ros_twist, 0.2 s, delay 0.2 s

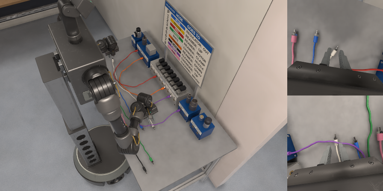R 346 -249 64, 13 -27 -95, -99 -1 -13, 26. L 339 437 63, 3 31 -95, 100 0 3, 25. Base. Camera -50 -907 1437, 26 51 -82, 89 -45 0

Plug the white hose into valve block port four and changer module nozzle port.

right_twist: {linear: {x: 0.013, y: 0.032, z: -0.058}, angular: {x: -0.03, y: 0.23, z: -0.22}}
right_gripper: {position: 0.026}
left_twist: {linear: {x: 0.002, y: -0.019, z: -0.053}, angular: {x: 0.04, y: 0.03, z: -0.56}}
left_gripper: {position: 0.025}
cmd_vel: {linear: {x: 0.000, y: 0.000}, angular: {z: 0.00}}
